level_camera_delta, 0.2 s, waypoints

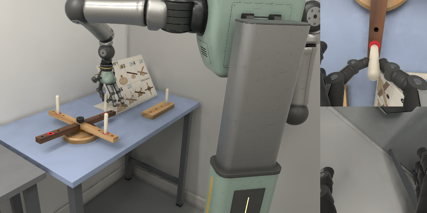R 471 572 1327, 0 100 1, -98 0 -18, 126, tips 0 -75 145, 23 74 147, 0 74 147, -23 74 147. L -241 513 1271, -3 100 -4, -83 0 56, 10, tips 0 15 144, 23 -78 145, 0 -12 146, -23 -87 141. Base. Camera 1477, 2 39 92, 100 -5 0

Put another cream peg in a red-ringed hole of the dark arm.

R500500500500500500500 L500505500499500500490t500474486i500500500m500539473r500498499
